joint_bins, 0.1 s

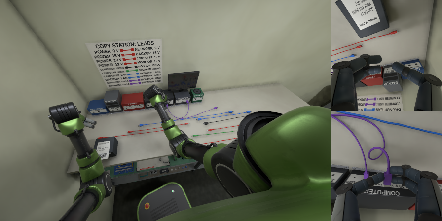R joints -6 27 92 -43 -105 -98, 653 -238 938, 21 0 -98, -3 100 0, 9, tips 0 -12 128, 12 14 130, -12 14 131. L joints 0 24 118 -22 -103 -135, 609 232 1047, 23 -19 -96, 63 78 0, 20, tips 0 19 129, 12 -18 130, -12 -18 130. Torso joints 600. Base. Head -24 50. Camera 105 -31 1601, 58 -26 -77, -41 -91 0

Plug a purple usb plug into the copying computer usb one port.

130 139 102 129 128 135 0 128 127 128 128 129 128 128 129 128 128 128 128 128 128 128 40 128 128 128 128 128 128 128 128 128 128 128 128 128 128 128
